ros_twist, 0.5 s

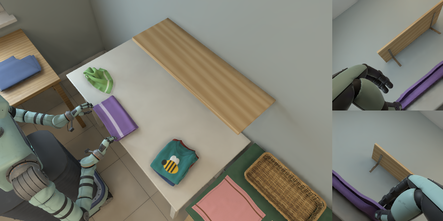R 442 -121 31, 85 17 -50, 50 0 86, 4, tips 13 23 104, 18 39 105, 3 39 106. L 439 138 33, 85 -18 -49, -50 0 -87, 29, tips 13 -19 104, 18 -60 105, 4 -60 105. Base. Camera 315 -739 1276, 33 39 -86, 77 -64 0

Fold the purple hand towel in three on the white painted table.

right_twist: {linear: {x: -0.006, y: -0.001, z: 0.000}, angular: {x: 0.00, y: 0.00, z: 0.00}}
right_gripper: {position: 0.030}
right_thumb: {thumb_x: 0.000, thumb_y: -0.019, thumb_z: 0.001}
right_index: {index_x: 0.000, index_y: 0.036, index_z: 0.000}
right_middle: {middle_x: 0.000, middle_y: 0.033, middle_z: -0.001}
left_twist: {linear: {x: 0.000, y: 0.000, z: 0.000}, angular: {x: 0.00, y: 0.00, z: 0.00}}
left_gripper: {position: 0.028}
left_thumb: {thumb_x: 0.000, thumb_y: 0.000, thumb_z: 0.000}
left_index: {index_x: 0.000, index_y: 0.000, index_z: 0.000}
left_middle: {middle_x: 0.000, middle_y: 0.000, middle_z: 0.000}
cmd_vel: {linear: {x: 0.000, y: 0.000}, angular: {z: 0.000}}
